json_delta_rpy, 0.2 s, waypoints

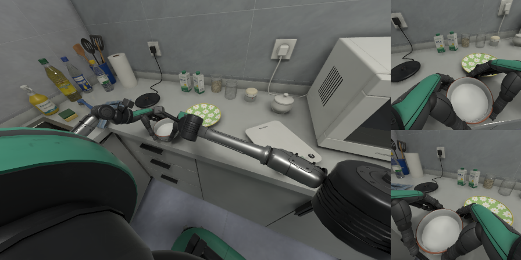R 407 387 847, -15 58 -80, 93 35 8, 96, tips 15 -10 124, 21 103 125, 4 104 125, -12 104 122, -28 103 103. L 380 450 848, 18 -46 -87, -93 -37 0, 96, tips 15 15 122, 21 -106 124, 4 -100 125, -12 -100 122, -28 -99 105. Camera 150 50 1244, 53 45 -72, 56 -82 -10

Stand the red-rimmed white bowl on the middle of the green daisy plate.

{"right": {"position": {"x": -0.4, "y": 1.2, "z": -0.7}, "rotation": {"roll": 0.0, "pitch": 0.0, "yaw": -0.1}, "grip": 0.86, "thumb": {"thumb_x": 0.6, "thumb_y": 3.3, "thumb_z": 0.6}, "index": {"index_x": 0.0, "index_y": -12.1, "index_z": 0.6}, "middle": {"middle_x": 0.0, "middle_y": -12.4, "middle_z": 0.0}, "ring": {"ring_x": 0.0, "ring_y": -12.0, "ring_z": 0.0}, "little": {"little_x": 0.0, "little_y": -6.8, "little_z": 3.9}}, "left": {"position": {"x": 0.1, "y": -0.2, "z": 0.0}, "grip": 0.95, "thumb": {"thumb_x": 0.0, "thumb_y": -10.6, "thumb_z": 2.4}, "index": {"index_x": 0.1, "index_y": -3.6, "index_z": -1.4}, "middle": {"middle_x": 0.0, "middle_y": 7.7, "middle_z": -0.3}, "ring": {"ring_x": 0.0, "ring_y": 8.5, "ring_z": -0.1}, "little": {"little_x": 0.1, "little_y": 3.8, "little_z": 1.7}}}
